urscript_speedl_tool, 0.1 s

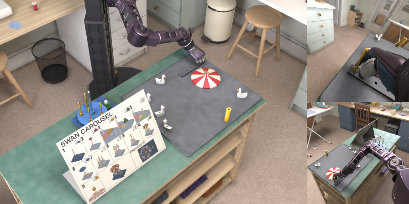R 261 1366 1563, 26 93 27, 72 0 -69, 3, tips 13 27 105, 13 49 106, 6 37 61, -8 34 54, -18 33 49. Base. Camera 2197, 0 74 68, 100 0 0

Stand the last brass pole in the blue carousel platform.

speedl(in_tool([0.011, 0.000, -0.024, 0.00, 0.00, 0.00]), a=5)
rq_move(255)
set_thumb([0.000, 0.000, 0.000])
set_index([0.000, 0.000, 0.000])
set_middle([0.000, 0.001, -0.016])
set_ring([0.000, 0.000, 0.000])
set_little([0.000, 0.000, 0.000])
set_base([0.000, 0.000, 0.00])
